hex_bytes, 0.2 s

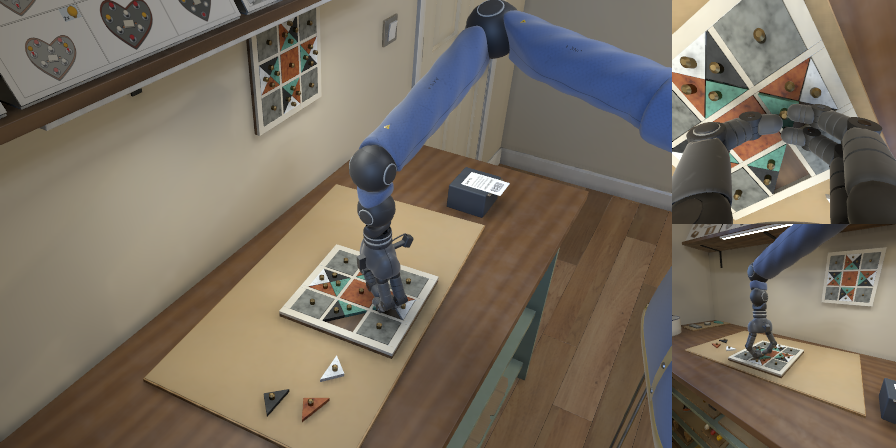R 97 967 1048, 8 100 6, 44 2 -90, 1, tips 0 -13 158, 15 13 160, -15 7 158. Base. Camera 1004, 0 58 81, 100 1 0

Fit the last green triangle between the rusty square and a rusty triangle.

80180482E81B771804FFC800800800800800800800800800800800800
